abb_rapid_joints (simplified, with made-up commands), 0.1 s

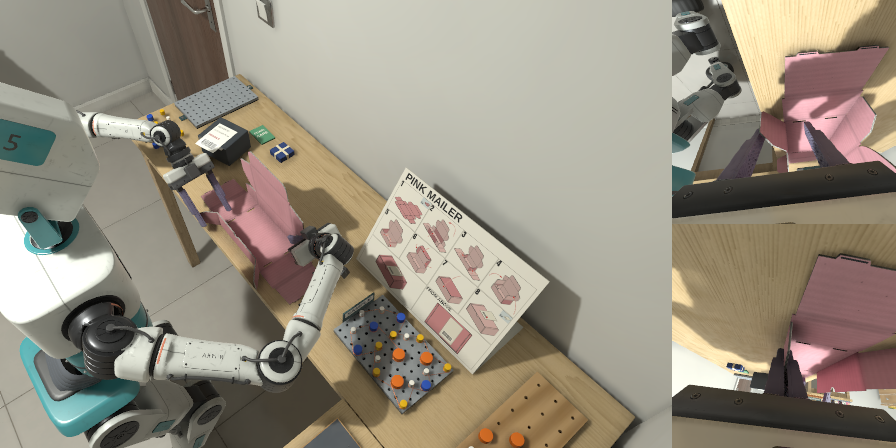R joints 70 44 -72 77 -61 65 -69, 553 -108 32, 4 76 -65, -100 2 -4, 2. L joints 73 58 -77 112 -74 60 -41, 429 101 37, 3 -64 -77, 100 4 1, 74. Torso joints 300. Base. Camera 123 -796 1125, 40 47 -79, 76 -65 0
T_ROB_R: MoveAbsJ [70.1,43.7,-71.7,76.9,-60.7,65.4,-68.7], v10, fine, tool0;
T_ROB_R: g_MoveTo 2.4;
T_ROB_L: MoveAbsJ [73.3,57.9,-76.7,112.0,-73.7,60.3,-41.5], v10, fine, tool0;
T_ROB_L: g_MoveTo 73.9;
Set_torso [299.6];
Set_base [0.0,0.0,0.0];

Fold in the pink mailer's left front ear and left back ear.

T_ROB_R: MoveAbsJ [70.8,43.4,-72.5,76.8,-62.1,65.7,-67.5], v50, fine, tool0;
T_ROB_R: g_MoveTo 1.1;
T_ROB_L: MoveAbsJ [68.7,64.3,-73.9,110.5,-67.1,56.9,-49.6], v300, fine, tool0;
T_ROB_L: g_MoveTo 113.8;
